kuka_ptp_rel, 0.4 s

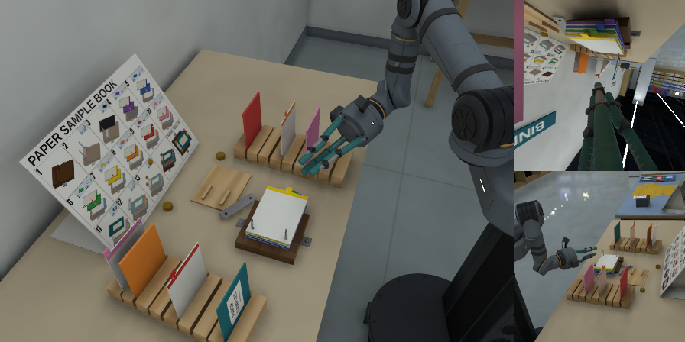R joints -34 103 67 117 36 91 -83, 490 23 153, 65 73 -21, -56 28 -78, 23. Torso joints 842. Base. Camera 514 709 832, 9 -69 -72, -99 -13 0

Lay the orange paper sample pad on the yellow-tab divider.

PTP_REL {A1 -5.37, A2 -11.61, A3 -9.35, A4 -7.51, A5 3.51, A6 2.21, A7 -1.77}
